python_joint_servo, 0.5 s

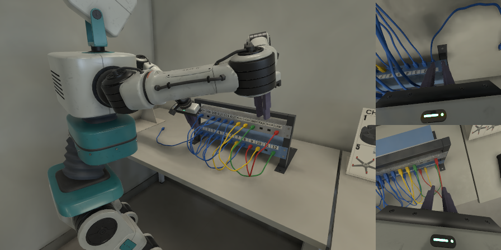R joints 110 58 -96 95 -89 89 -134, 534 -343 279, 25 -4 -97, -17 -99 0, 23. L joints 93 13 -108 98 -120 79 108, 528 43 109, 49 13 -86, -26 97 0, 20. Torso joints 340. Base. Camera -152 -754 530, 58 73 -36, 78 -62 0
right.servo_j([1.919, 1.012, -1.680, 1.652, -1.561, 1.562, -2.339])
right.gripper.move(0.023)
left.servo_j([1.622, 0.225, -1.891, 1.716, -2.098, 1.387, 1.879])
left.gripper.move(0.020)
torso.move(0.340)
base.move(0.000, 0.000, 0.000)

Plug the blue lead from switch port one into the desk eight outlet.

left.servo_j([1.701, 0.584, -1.930, 2.058, -2.101, 1.474, 2.018])
